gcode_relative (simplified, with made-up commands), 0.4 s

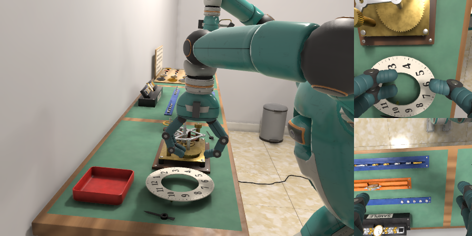R 416 -338 213, 0 0 -100, 0 100 0, 126, tips 0 -75 146, 12 74 147, -12 74 147. L 445 232 62, 0 0 -100, -100 7 0, 40, tips 0 29 130, 12 -28 131, -12 -28 131. Base. Camera 445 903 355, 6 -95 -30, -100 -8 5

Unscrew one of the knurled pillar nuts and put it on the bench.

T2 G91 G1 X45.6 Y-57.5 Z31.2 A-0.4 B-0.1 C-33.8 S40.2
